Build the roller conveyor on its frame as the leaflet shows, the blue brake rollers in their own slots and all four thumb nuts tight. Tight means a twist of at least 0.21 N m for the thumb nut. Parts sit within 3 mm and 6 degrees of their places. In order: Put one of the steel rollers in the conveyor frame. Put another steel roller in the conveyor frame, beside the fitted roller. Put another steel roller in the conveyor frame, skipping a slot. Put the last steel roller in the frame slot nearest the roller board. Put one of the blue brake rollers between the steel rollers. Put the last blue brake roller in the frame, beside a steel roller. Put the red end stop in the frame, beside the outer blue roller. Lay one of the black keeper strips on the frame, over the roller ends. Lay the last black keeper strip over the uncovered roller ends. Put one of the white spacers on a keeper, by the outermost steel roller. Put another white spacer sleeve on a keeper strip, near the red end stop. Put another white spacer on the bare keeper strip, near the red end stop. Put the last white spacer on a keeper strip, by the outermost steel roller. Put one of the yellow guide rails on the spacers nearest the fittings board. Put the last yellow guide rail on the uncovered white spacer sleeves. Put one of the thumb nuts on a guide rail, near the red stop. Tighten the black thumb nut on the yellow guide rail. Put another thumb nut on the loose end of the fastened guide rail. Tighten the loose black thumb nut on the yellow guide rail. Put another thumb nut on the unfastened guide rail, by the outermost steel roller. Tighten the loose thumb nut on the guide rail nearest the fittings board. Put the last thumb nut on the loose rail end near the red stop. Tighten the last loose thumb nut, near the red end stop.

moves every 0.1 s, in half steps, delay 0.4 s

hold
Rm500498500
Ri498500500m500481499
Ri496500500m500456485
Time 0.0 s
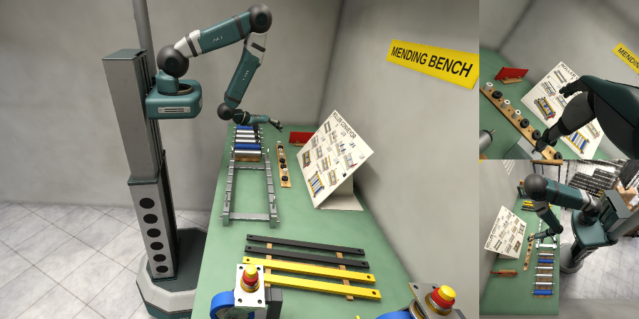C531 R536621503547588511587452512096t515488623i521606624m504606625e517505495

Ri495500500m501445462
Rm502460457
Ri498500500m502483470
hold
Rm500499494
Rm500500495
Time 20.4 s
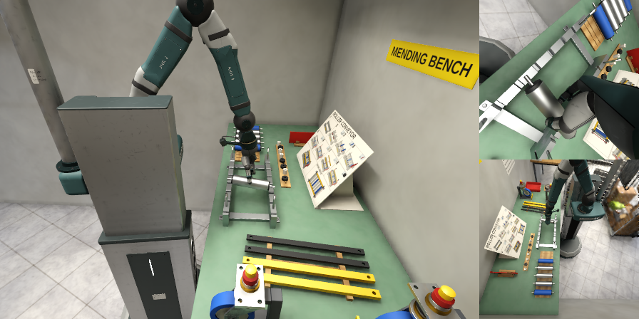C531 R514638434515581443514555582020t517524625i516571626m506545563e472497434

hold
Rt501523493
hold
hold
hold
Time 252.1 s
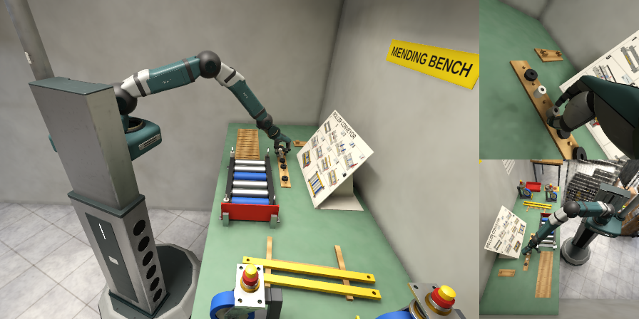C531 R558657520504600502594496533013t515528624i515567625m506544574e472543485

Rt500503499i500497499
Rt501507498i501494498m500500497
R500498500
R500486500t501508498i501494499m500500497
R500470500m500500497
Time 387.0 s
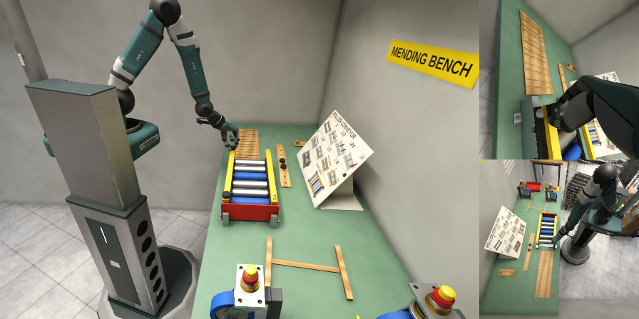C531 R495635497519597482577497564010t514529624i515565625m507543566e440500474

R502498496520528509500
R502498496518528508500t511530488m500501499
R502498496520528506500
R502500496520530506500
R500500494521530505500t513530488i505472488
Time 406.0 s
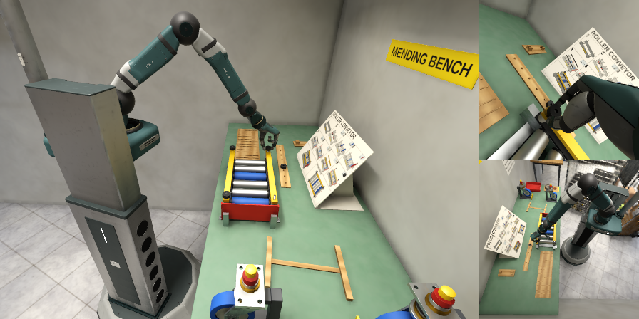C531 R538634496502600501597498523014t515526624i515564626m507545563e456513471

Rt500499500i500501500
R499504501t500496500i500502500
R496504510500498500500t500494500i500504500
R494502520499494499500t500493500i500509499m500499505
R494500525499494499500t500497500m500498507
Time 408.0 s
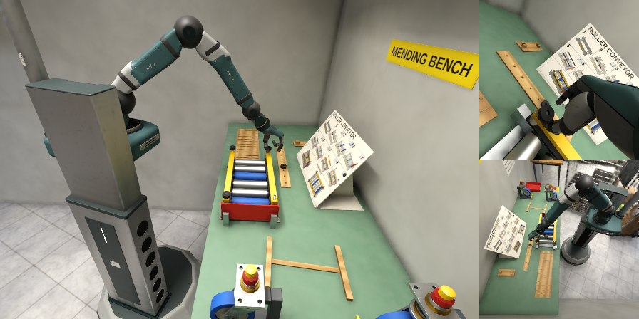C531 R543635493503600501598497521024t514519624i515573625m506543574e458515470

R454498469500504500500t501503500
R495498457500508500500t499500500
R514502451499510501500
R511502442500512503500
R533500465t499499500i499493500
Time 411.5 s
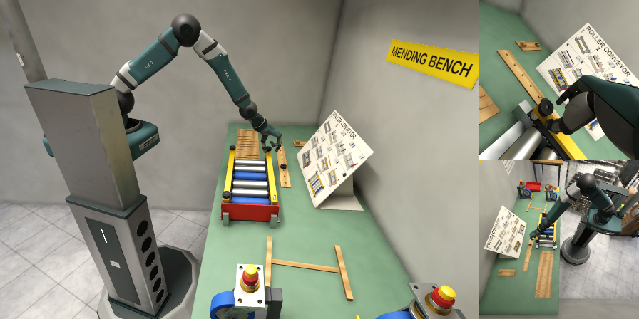C531 R542635492503600501598496520024t515520624i515573625m506543574e458514469

R436500494t506508499
R453498468500504500500t501502500
R495498460500508500500t499500500
R516502474t498499500
R509502480
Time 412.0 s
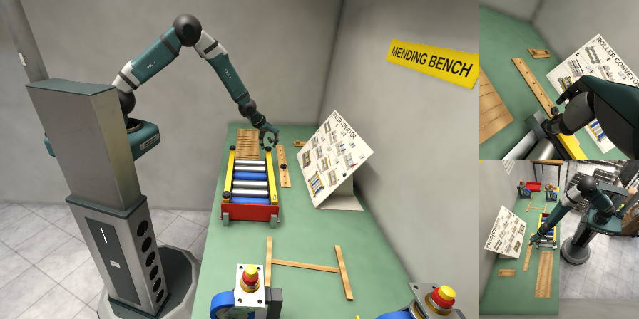C531 R538635501503600501596497527026t515518625i515574625m506543574e457514474

Ri499495499
hold
Ri500492499
R497500489500502500500i500492499
R495498469500506500500i500491499
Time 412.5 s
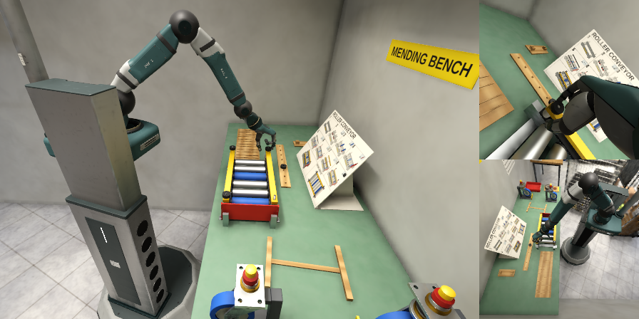C531 R534635495503600501597496524026t516520624i515578626m506543574e455512471

R508500462500508500500i500490499
R544500480i501489499
R562500510
R535502533500496500500i500502500
R499500545500492500500i500505501
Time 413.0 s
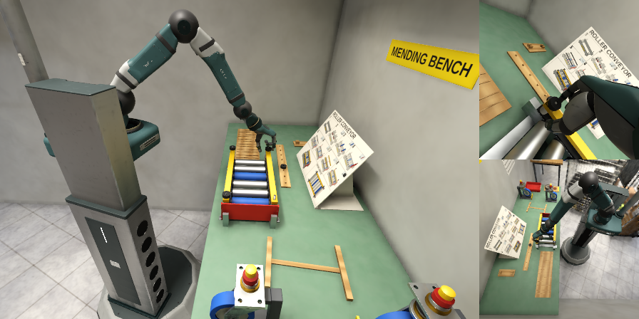C531 R534635492504600501598496522025t515520624i514577625m506543574e455511470

R487498553500490500500
R482498550500490500500t508503501
R454500522t508507500
R438500484500500500500t504506500
R466498461501506499500t500502500
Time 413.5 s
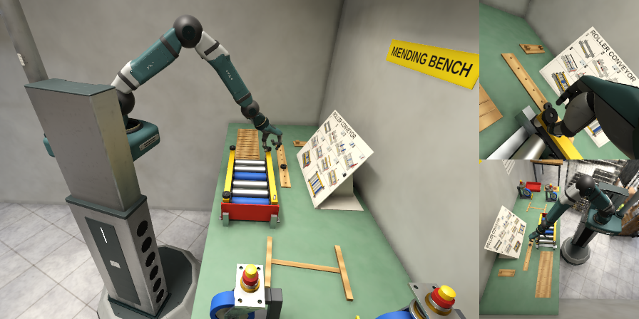C531 R541635495503600501597497523026t509516624i515571625m506543574e458515471

R504500455500510500500t499500500
R511502448499510501500t498499500
R515500449499510501500
R544500474500506500500i498493499
R563500509500502500500i499495499
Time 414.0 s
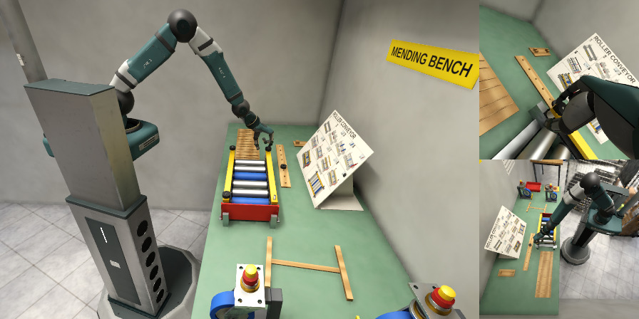C531 R532634497504600501597496525025t517520624i517578626m506543574e454511472

R537502533500496500500i500499500
R499500545500492500500
R486498555500490500500t503501500
R482500548500490500500t508504500
R453500520t508507500
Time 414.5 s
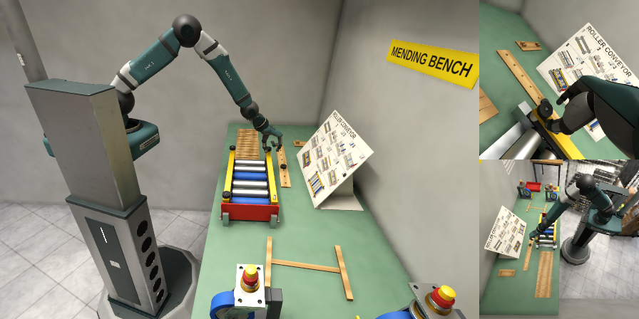C531 R542635492503600501598497521024t515519624i515573625m506543574e458514469

R438500484501500499500t504506500
R467496462501506499500t500501500
R504500455500508500500
R511502448499510501500t498499500
R514500448500510500500
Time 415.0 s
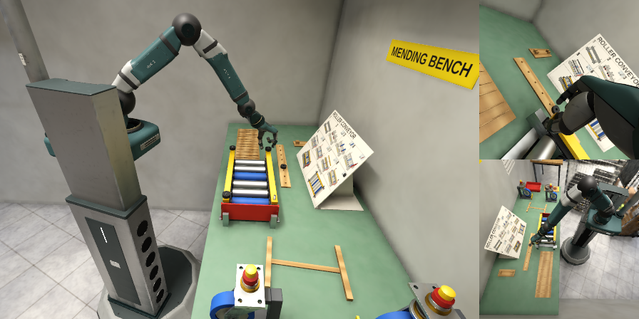C531 R537635501503600501596497527025t516519624i515574625m506543574e456514474

R544500474i499493499
R563500509i500495499
R536502535499496501500i500499500
R499500545500492500500
R487498553500490500500i500501500
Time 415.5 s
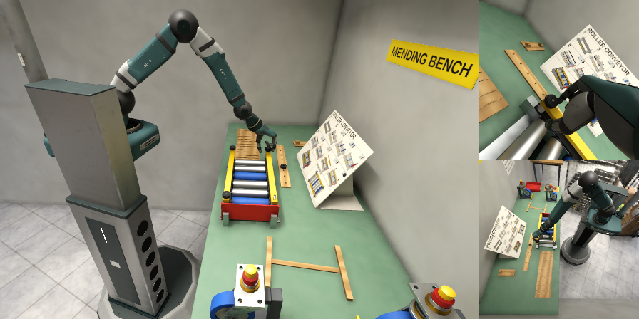C531 R535635490504600501598496521024t515520624i515575626m506543574e455511469

R482500548500492500500t507504500
R453500520500494500500t508507500
R437498486501500499500t505506499
R467496462501506499500t501501500
R504500455500508500500t499499500
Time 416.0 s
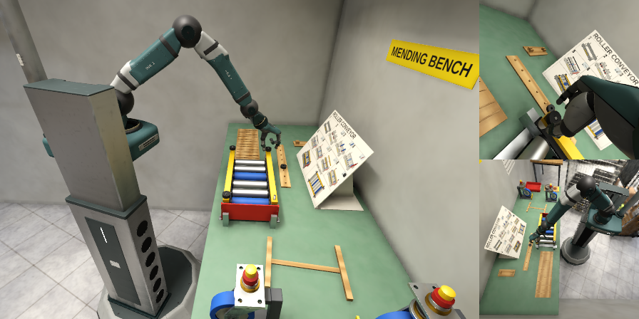C531 R540635499503600501597497526030t511514625i515574625m506543574e458515472

R513504447499510501500t498499500
R515502449501510501500i498494500
R544500477i499492500
R563500509500500500500
R536502532499494501500i500499500
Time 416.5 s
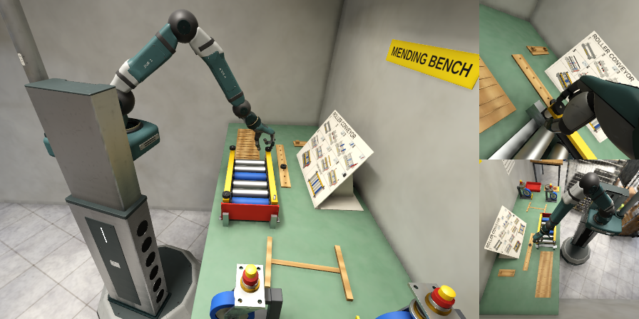C531 R533635496504600501597496525026t517520624i516579626m506543574e455511472

R499500545500492500500i500501500
R487496553501490499500
R482498548501492499500t507504501
R453500520500494500500t507507500
R437500486500500500500
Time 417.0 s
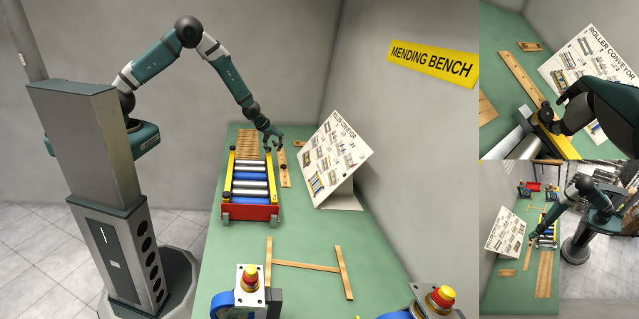C531 R542635494502600501597498523026t510518624i515573626m506543574e458515470

R467496462501506499500t500501500
R504500455500508500500
R513504447499510501500
R515500447500510500500i498494499
R546498473i498491499
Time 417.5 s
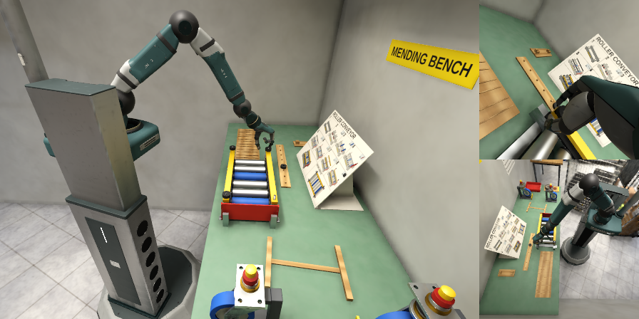C531 R532635499503600501596496527024t517520624i515575626m506543574e455512473

R563500509i500495499
R536504535499496501500i500499500
R499500545500492500500i500501500
R487496553500490500500
R479498550500490500500t510501500
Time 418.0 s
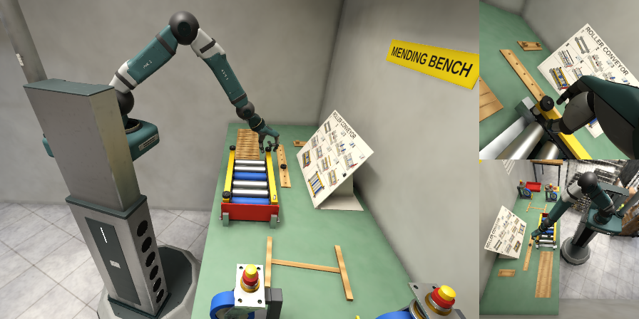C531 R539634491504600501598496520024t516520625i514573625m506543574e456513469

R448500524t515504501
R437498489501500499500t513508500
R467498462501506499500t502503500
R505500459501508501500t498500500
R516502474
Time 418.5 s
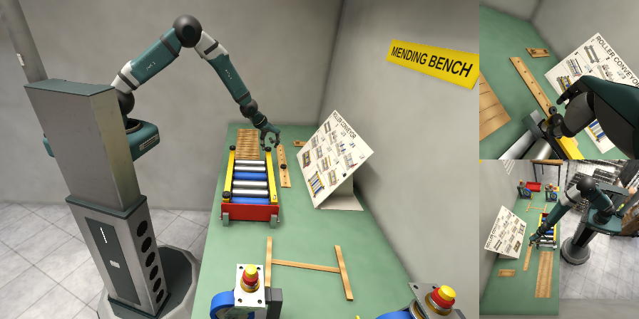C531 R539635501503600501596497528028t512516624i515574625m506543574e457515473

Ri499496500
R500500486500502500500
Ri499493500
Ri499492499
R496500490i500491499
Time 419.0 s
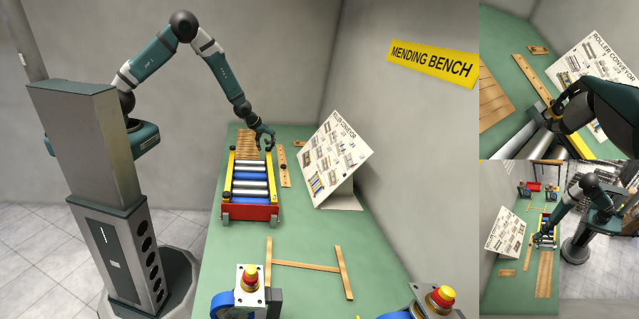C531 R534635496503600501597497525026t516520624i516578626m506543574e455511472

R494500470500506500500i500491499
R507500461500508500500i500490499
R543500478i500488499
R565500510i500495499
R536502535499496501500i500502500
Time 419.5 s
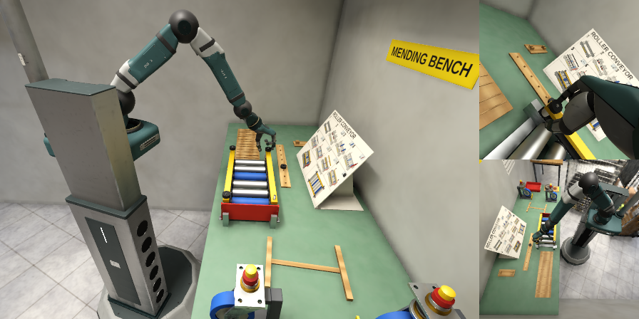C531 R534635495504600501597496524027t515520624i515579626m506543574e455511471

R497500547500490500500i500505500
R486496555500490500500
R480498549501492499500t507504500
R453500520t509508500
R438500484500500500500
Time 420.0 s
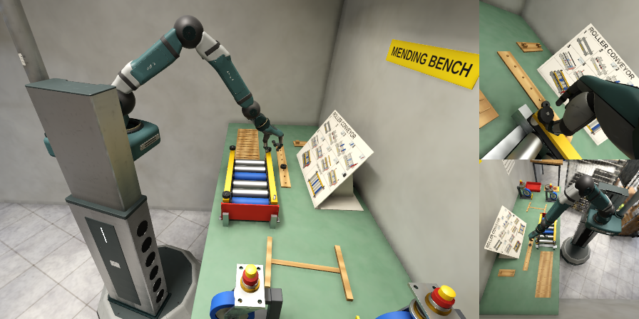C531 R542635494503600501597497522025t511517624i515571625m506543574e458515470

R467498462500504500500t500501500
R504500463500506500500
R515504475i499497500
Rt499499500
R500500486501502501500i498495500
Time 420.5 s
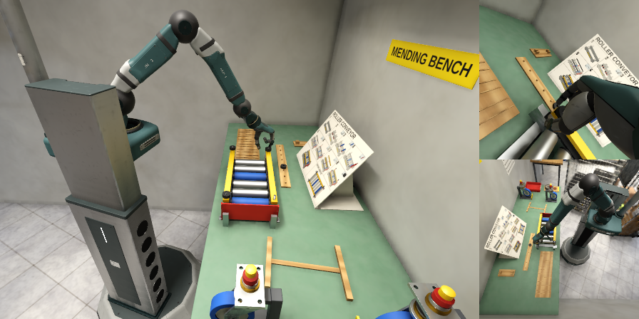C531 R532635499503600501596496527024t517521624i515575625m506543574e455512473

Ri499493500
R499500496i499491499
R497500489496496498500i500491499
R496500470486486497500i500490499
R512500466478478494500i500489499
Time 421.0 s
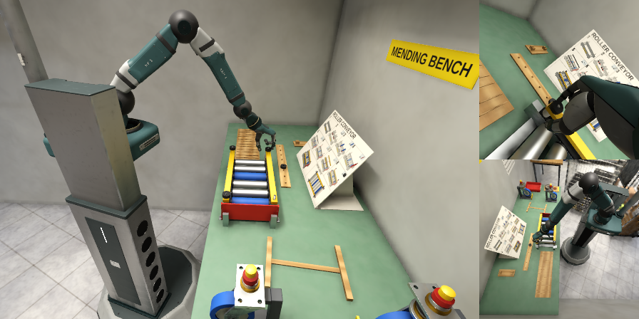C531 R534635495504600501597496524027t515520624i515579626m506543574e455512471

R547500491476472492500i501488499
R562500527479470490500i501495499
R524502546482468490500i500503500
R480500549482468490500i500505500
R465498553486470491500t503501500
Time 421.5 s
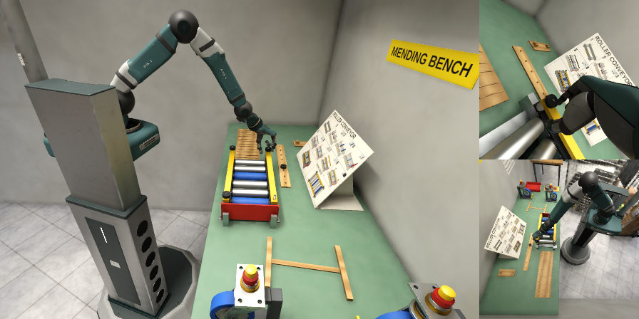C531 R536635490507599491594496535023t515520624i514571625m506543574e455511470

R469498546490478493500t508504500i500503500
R473500515t508508500
R476500481499500499500
R491500467500506500500t500501500
R506500475t499499500
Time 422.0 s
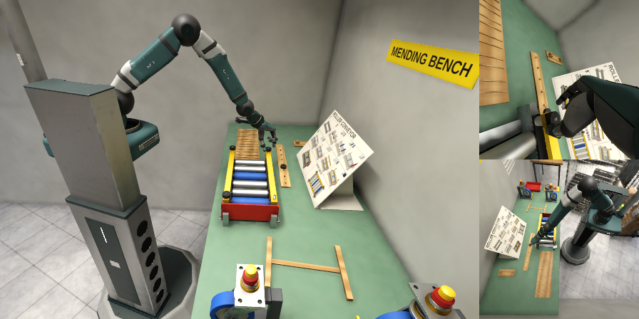C531 R538635501520596480580496560029t512514624i515573625m506543574e456514475

R515502483500504500500t498499500
R510500488500504500500
R503500492
hold
hold
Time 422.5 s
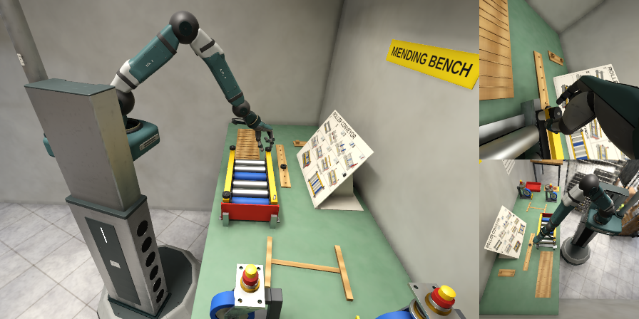C531 R535635498521595479580496560024t516520624i515574625m506543574e455512474

hold
R501500499t500505500i500496500
R504500499
hold
Rt500504500i500497500
Ri500497500
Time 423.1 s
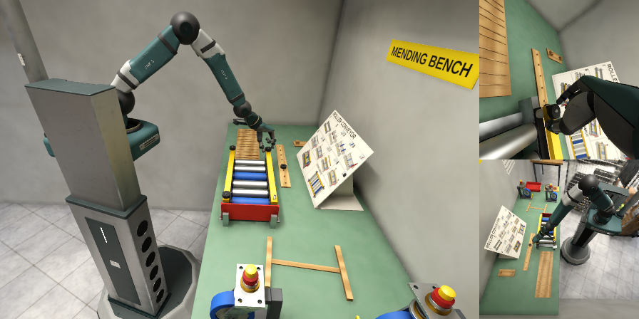C531 R537635496521596479581496559024t515520624i515574625m506543574e455513473

R500498500501502501500t500499500i500497500
R501498499507510504500i500497500
R503498497514520509500i500497500
R503498497518526510500i499496500
R503500497520526512500i500496500
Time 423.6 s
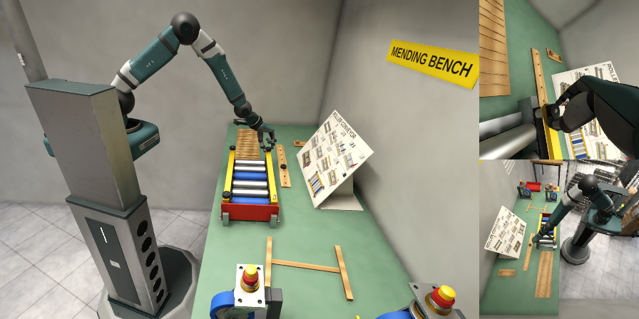C531 R537635496521595479581496559016t515525624i515569625m506543574e456513473

R503500497520526509500t500505499i500496499
R502500496520526509500t501515496i502487496m500500497
R502500496518528508500t501516496
R502500496520526506500t502514497i502488496m500500497
R502498496518526505500t503515497i502487496m500500497
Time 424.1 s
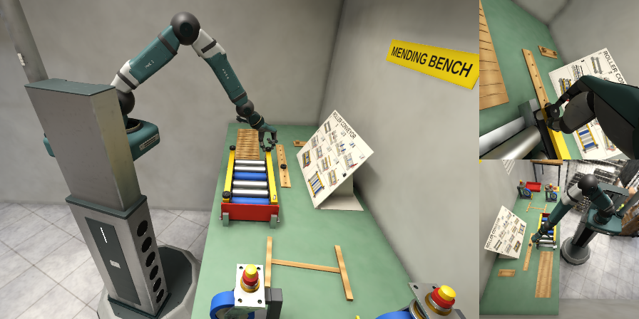C531 R537635496511599488590496544016t515524624i515566625m506543574e456513472

R500498494518526505500i502486496m500500497
R500500494520528503500t505519495i502483495m500500497
R500500494521528502500t506522493i502480493m500500497
R500500494521528502500t508525492i503478491m500500497
R499500493521526502500t510527490i504475489m500500497
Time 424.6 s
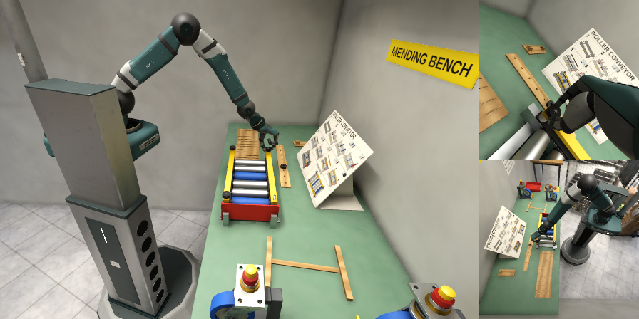C531 R537635496503600503598497521012t513527624i516564625m506544570e456513471

R499500493520526500500t511530489i504472488m500500497
R499500493521526499500t512529489i502472487m500501498
R499500496523526498500m500501498
R497502494523526495500t513529489i502473488m500501499
R497502491523526495500
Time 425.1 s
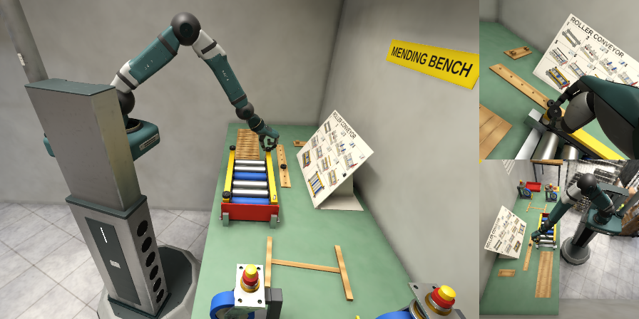C531 R537635495503598521600498496010t510528623i519563625m506544565e457513470

R497502491523524495500t514530488
R499502496516516496500t515529489i502471487
hold
hold
Rt516529489i504472488
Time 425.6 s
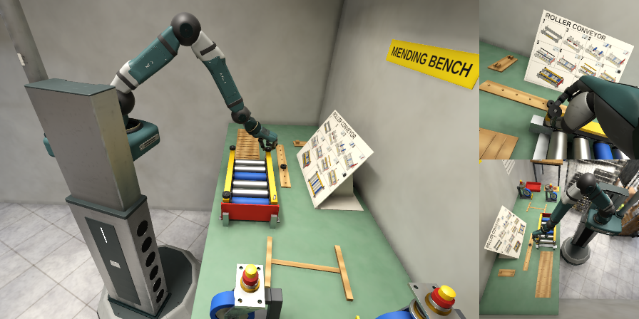C531 R537635495511593536597498476011t509529623i518564625m506545563e457513470

Rt512522493i503479492
Rt504508498i500493498
Rt499499500i499501500
Rt499497500i500503500
Rt500495500i500504500
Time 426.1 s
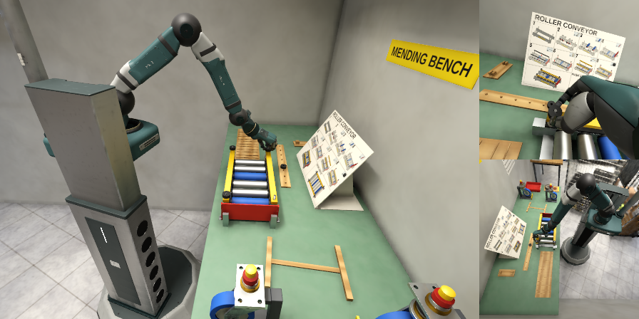C531 R537635495516589543595499467011t510529623i515564625m506545563e457514469

Rt503488500i500512500m500499505
Rt505490501m500499506
Rt504494501i500506500m500500506
Rm500500506
Rt502500500m500500505
